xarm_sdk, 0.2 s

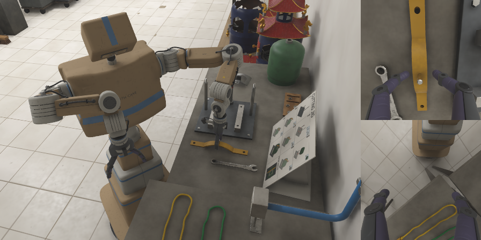R 390 -123 199, 0 0 -100, 0 100 0, 126, tips 0 -74 146, 0 74 147. L 348 347 39, 0 0 -100, -68 74 0, 47, tips 0 32 146, 0 -32 147. Base. Camera 1155 -266 1066, -67 34 -65, 50 87 -6
right.set_servo_cartesian([390.0, -123.2, 198.6, -179.9, -0.1, -180.0])
right.set_gripper_position(850)
right.move_thumb(0.0, -74.4, 146.1)
right.move_index(0.0, 73.6, 146.7)
left.set_servo_cartesian([347.8, 346.5, 38.8, -179.9, 0.0, -137.5])
left.set_gripper_position(319)
left.move_thumb(0.0, 32.1, 146.0)
left.move_index(0.0, -31.8, 146.9)
base.move(0.0, 0.0, 0.0)

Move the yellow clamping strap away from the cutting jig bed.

right.set_servo_cartesian([389.8, -123.1, 198.6, -179.9, -0.1, -180.0])
left.set_servo_cartesian([348.1, 346.1, 38.0, -179.7, 0.0, -137.5])
left.set_gripper_position(306)
left.move_thumb(0.0, 31.6, 146.0)
left.move_index(0.0, -29.8, 146.9)
